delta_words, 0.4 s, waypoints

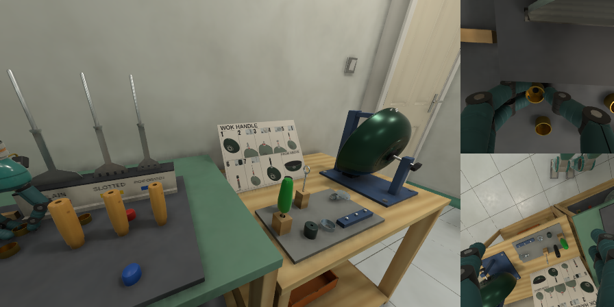R 296 -173 129, 0 100 -1, -100 0 0, 126, tips 0 -75 146, 12 74 147, -12 74 147. L -433 252 246, 1 100 0, 93 0 37, 14, tips 0 16 145, 12 -15 146, -12 -16 146. Base. Camera 281, 0 35 94, 100 0 0

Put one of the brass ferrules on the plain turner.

R up 1i500500500m500500500 L left 1 up 9 tipaway 0 close 14t500484493i500512495m500513495
